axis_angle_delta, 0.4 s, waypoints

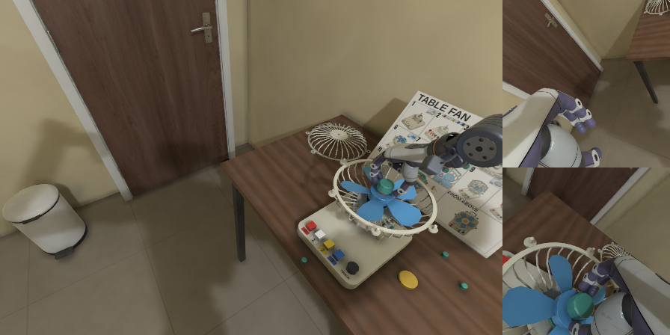R 585 -238 197, 0 -1 -100, 79 61 -1, 42, tips 15 18 124, 24 75 125, 6 75 125, -10 40 66, -21 39 59. L 280 450 425, 0 -1 -100, -100 0 0, 26, tips 15 -26 124, 24 -67 126, 6 -67 125, -10 -40 66, -22 -39 59. Base. Head 10 44. Camera 131 15 637, 71 13 -69, 17 -98 0

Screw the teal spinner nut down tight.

right position: 0.1 0.1 0.0; rotation: 0.02 0.00 1.00 44.3; gripper: 4.2; thumb: 0.0 -0.1 0.0; index: 0.0 -0.1 0.0; middle: 0.0 0.0 0.1; ring: 0.0 0.0 0.0; little: 0.0 0.0 0.0
left position: 0.0 0.0 0.0; gripper: 2.7; thumb: 0.0 0.0 0.0; middle: 0.0 0.0 0.0; ring: 0.0 0.0 0.0; little: 0.1 0.0 -0.1
base: 0.0 0.0 0.0
